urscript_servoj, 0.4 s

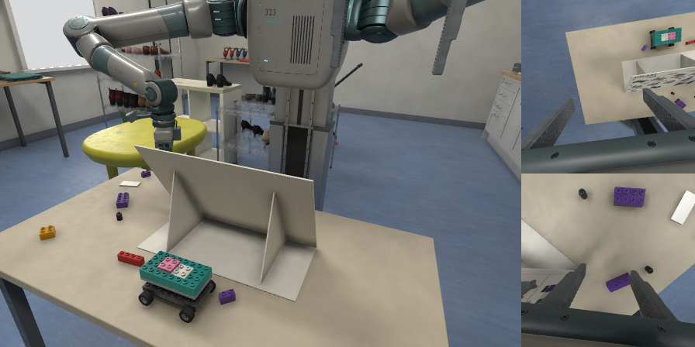R joints 76 58 -115 136 56 -71 -40, 369 -281 832, 1 -1 -100, -82 -57 0, 82. L joints 114 50 -95 107 109 -98 58, 551 285 1216, 0 0 -100, 0 -100 0, 128. Torso joints 781. Base. Camera 1050 301 1249, -84 -34 -42, -39 92 3
servoj([1.3187, 1.0157, -2.0116, 2.3656, 0.9715, -1.2396, -0.6959]) # right
rq_move(92) # right
servoj([1.9925, 0.8785, -1.6569, 1.8726, 1.8979, -1.7188, 1.0069]) # left
rq_move(0) # left
set_torso([0.781])
set_base([0.000, 0.000, 0.0000])

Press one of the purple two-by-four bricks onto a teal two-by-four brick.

servoj([1.1707, 0.7096, -2.0083, 2.4706, 0.8238, -1.4182, -0.3959]) # right
servoj([1.9925, 0.8796, -1.6568, 1.8737, 1.8980, -1.7183, 1.0071]) # left
set_base([0.000, 0.000, 0.0001])
